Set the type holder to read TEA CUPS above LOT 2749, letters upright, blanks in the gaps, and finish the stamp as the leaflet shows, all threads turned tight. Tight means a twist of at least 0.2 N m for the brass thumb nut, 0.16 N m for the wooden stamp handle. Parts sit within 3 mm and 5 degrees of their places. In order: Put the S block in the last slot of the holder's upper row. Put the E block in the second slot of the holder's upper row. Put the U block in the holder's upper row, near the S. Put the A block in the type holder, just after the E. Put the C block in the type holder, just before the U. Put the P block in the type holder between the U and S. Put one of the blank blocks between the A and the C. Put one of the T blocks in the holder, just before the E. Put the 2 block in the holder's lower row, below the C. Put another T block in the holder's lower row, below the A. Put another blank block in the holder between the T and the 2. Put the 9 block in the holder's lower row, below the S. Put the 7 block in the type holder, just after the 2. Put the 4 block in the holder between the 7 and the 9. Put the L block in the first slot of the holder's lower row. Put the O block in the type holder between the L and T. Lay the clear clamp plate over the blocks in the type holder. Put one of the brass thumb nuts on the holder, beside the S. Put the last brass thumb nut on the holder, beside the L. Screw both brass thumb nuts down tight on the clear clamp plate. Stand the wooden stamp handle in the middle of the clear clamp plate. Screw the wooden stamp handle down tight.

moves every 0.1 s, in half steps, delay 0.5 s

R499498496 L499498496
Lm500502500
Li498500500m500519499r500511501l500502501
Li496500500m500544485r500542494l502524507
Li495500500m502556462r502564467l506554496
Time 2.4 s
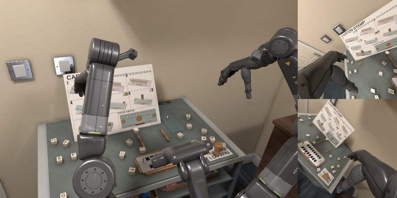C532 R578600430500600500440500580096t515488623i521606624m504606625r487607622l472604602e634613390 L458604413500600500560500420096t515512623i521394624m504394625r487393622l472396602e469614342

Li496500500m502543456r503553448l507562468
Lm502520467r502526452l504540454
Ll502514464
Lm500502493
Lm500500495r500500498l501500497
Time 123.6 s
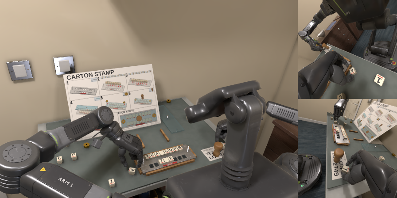C532 R586675440490595472402496519015t515526624i515568626m506544574r490540566l478539560e672628400 L487671402505600499401505516018t515477625i515431626m506456574r490460566l479461559e422612345

hold
hold
Lt500493500i500506500
hold
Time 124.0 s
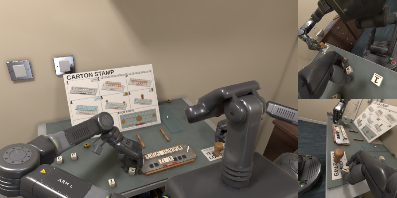C532 R586675440490595472402496519015t515526624i515568626m506544574r490540566l478539560e672628400 L487675402505600499401505516018t515477625i515431626m506456574r490460566l479461559e422614345

Li500507500
Lt500495500i500507500
Lt500497499i500505499
Lt501493498i501508497m500500498r500500499l500500499
Lt501488496i502512495m500500497r500500497l500500497
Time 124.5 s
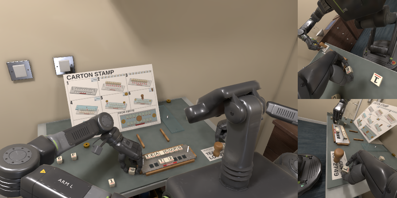C532 R586675440490595472402496519015t515526624i515568626m506544574r490540566l478539560e672628400 L487675402505600499401505516012t515472625i515434626m506456574r490460566l479461559e422614345

Lt501487496l501500497
L501492498t501486496i502511497m500500497r500500497
L501480498t501487497m500500497r500500497l501499497e503484499
L504460500502496501500t501488497i502512497m500500497
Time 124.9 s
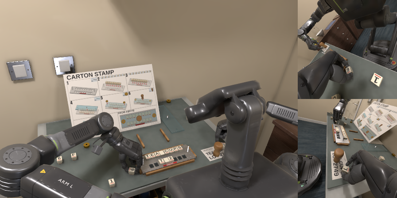C532 R586675440490595472402496519015t515526624i515568626m506544574r490540566l478539560e672628400 L487675402505600499401505516010t515471625i515437626m506456574r490460566l479461559e422614345

L510438503502488501500m500500497r500500497
L526438506500470500500m500500497r500500497l500500498
L547456514498448499500e510458489
L559478520500432500500m500500497r500499498l500500498
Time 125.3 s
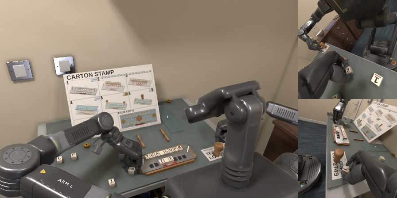C532 R586675440490595472402496519015t515526624i515568626m506544574r490540566l478539560e672628400 L487673402505600499401505516008t515470624i516437626m506456570r490460562l479461556e422612345

L565490523500424500500
L565496523501426498500e539418506
L563498522503430499500m500499498r499499499l500499499
L555498516503440499500
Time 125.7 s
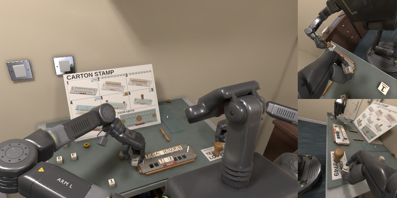C532 R586675440490595472402496519015t515526624i515568626m506544574r490540566l478539560e672628400 L493662404504600500400504494008t515470624i516437626m506456567r491460559l479460553e423606343

L538498510503460499500
L520498505500476500500m500500499r500499499l500499499
L512498503500482500500
L510500503503482499500
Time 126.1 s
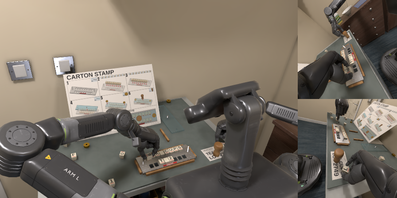C532 R586675440490595472402496519015t515526624i515568626m506544574r490540566l478539560e672628400 L505661409504600502414504449008t515470624i516437626m506456565r491459558l479460552e428595344

L514498503502484501500e577446502
L514498503500484500500e579454503
L514502498497486501500e560468505
L512504495496486500500e508500511
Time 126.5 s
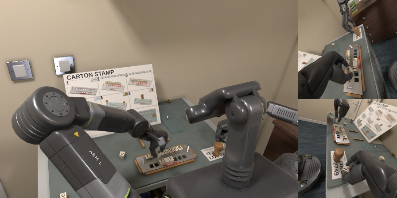C532 R586675440490595472402496519015t515526624i515568626m506544574r490540566l478539560e672628400 L513661411503600503432504427009t515470624i516437626m506455563r490458556l478458551e448571347

L513500504500480500500e466528519
L525496517504462500500e464540538
L542494523504448500500e491538560
L556494523503438499500e528526574
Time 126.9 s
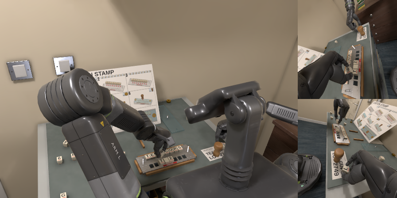C532 R586675440490595472402496519015t515526624i515568626m506544574r490540566l478539560e672628400 L516662412502600503441504419009t515470624i516437626m506455563r490458556l478458551e463562347

L560498523503430499500e563518580
L563502522503426499500e583522585
L563506522501428498500e599524580
L554516518500436500500e601524567
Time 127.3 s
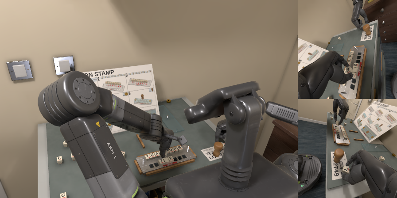C532 R586675440491595472402496519015t515526624i515568626m506544574r490540566l478539560e672628400 L521662415501600504463504407009t515470624i516437626m506455563r490458556l478458551e458569355

L539530512500452500500e578536558
L522536506500470500500e545544549
L508532502e516538535
L498522499e504524520
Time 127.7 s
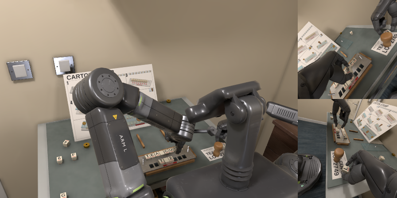C532 R586675440490595472402496519015t515526624i515568626m506544574r490540566l478539560e672628400 L535662420500600505514505401009t515470624i516437626m506455563r490458556l478458551e474573372

Le503510508
hold
hold
L501498498
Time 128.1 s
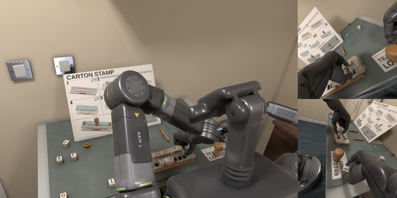C532 R586675440490595472402496519015t515526624i515568626m506544574r490540566l478539560e672628400 L541669422498600504538504407009t515470624i516437626m506455563r490458556l478458551e485581382

hold
hold
L498498499499496502500e504508506
L500500500498494504500e505516512
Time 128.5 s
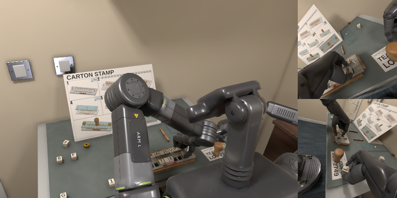C532 R586675440490595472402496519015t515526624i515568626m506544574r490540566l478539560e672628400 L541671422498600504537505407009t515470624i516437626m506455563r490458556l478458551e485582383

Lt502488497r500499499e502522514
L501502498
L498502499500500500500e495518511
L499504497e491524513
L499504497e491524513
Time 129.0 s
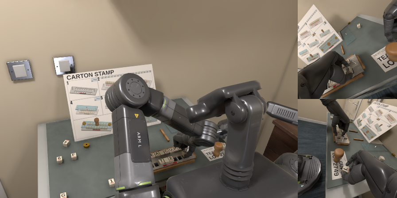C532 R586675440490595472402496519015t515526624i515568626m506544574r490540566l478539560e672628400 L541671422497600504539505408009t515470624i516437626m506455563r490458556l478458551e485584384

L499508497e494522513
L499498497e507498499
Le506492496
hold
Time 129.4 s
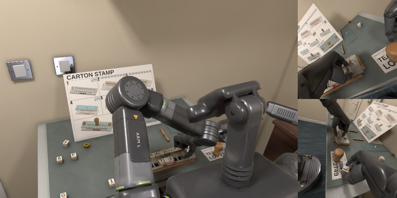C532 R586675440490595472402496519015t515526624i515568626m506544574r490540566l478539560e672628400 L541671422496600503540504408009t515470624i516437626m506455563r490457556l478458550e483588387

hold
hold
hold
L498492499497502505500
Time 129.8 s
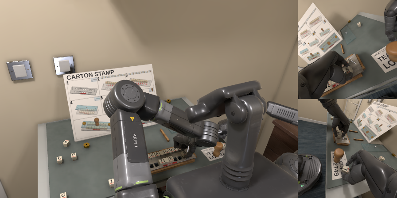C532 R586675440490595472402496519015t515526624i515568626m506544574r490540566l478539560e672628400 L541672422496600503540504408009t515470624i516437626m506455563r490457556l478458550e482589387

L501488498496504509500e509506504
L501490498496504507500e502508505
L499496497
hold
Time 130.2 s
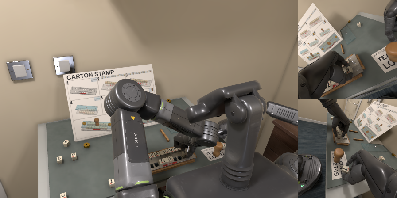C532 R586675440490595472402496519015t515526624i515568626m506544574r490540566l478539560e672628400 L541672422496600503540504408009t515470624i516437626m506455563r490457556l478458550e483589387

hold
hold
L499500497e502510505
L499502497e496518509
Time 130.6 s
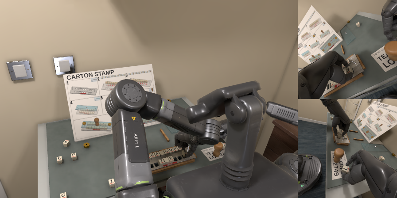C532 R586675440490595472402496519015t515526624i515568626m506544574r490540566l478539560e672628400 L541670422492600501537504407009t515470624i516437626m506455563r490457556l478458550e483589388

L498502499e493520510
L496502498e493520510
L499504497e495522511
L499504497e497522510
L499506497e496520509
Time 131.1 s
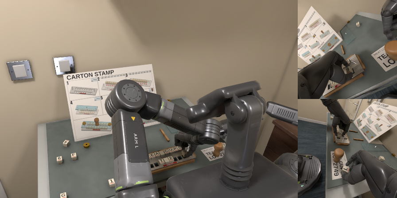C532 R586675440490595472402496519015t515526624i515568626m506544574r490540566l478539560e672628400 L541671422492600501537504407009t515470624i516437626m506455563r490457555l478458550e482591388

L498506499e497524510
L499506497e496522509
L499506497e497526510
hold
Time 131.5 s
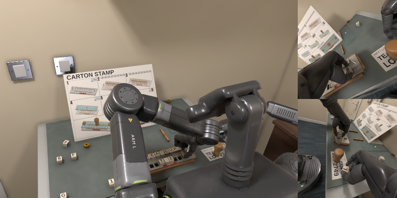C532 R586675440490595472402496519015t515526624i515568626m506544574r490540566l478539560e672628400 L541672422492600501537504407009t515470624i516437626m506455563r490457556l478458550e481595390

hold
L499498497
hold
hold
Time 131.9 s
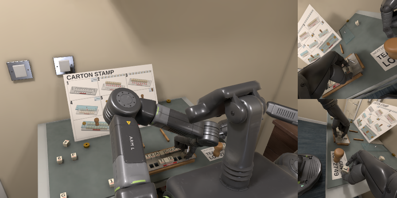C532 R586675440490595472402496519015t515526624i515568626m506544574r490540566l478539560e672629400 L541673423492600501537504407009t515470624i516437626m506455563r490457556l478458550e479600392

hold
hold
hold
R499486497 Lt501494498i501506498
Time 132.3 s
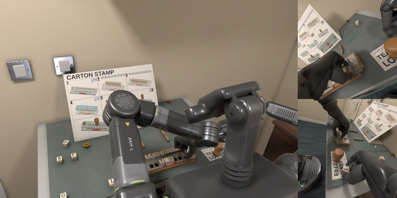C532 R586675440490595472402496519015t515526624i515568626m506544574r490540566l478539560e672629400 L541673423492600501537504407009t515470624i516437626m506455563r490457556l478458550e479601392

R499472497 Lt501500500i500501500
R499448497 Lt500501500i500499500
R499428497 L497496496t500502500i500498500
R498420499 L497488496t500502500i500498500
R497426496 L499474497t500503500i500497500e496504500
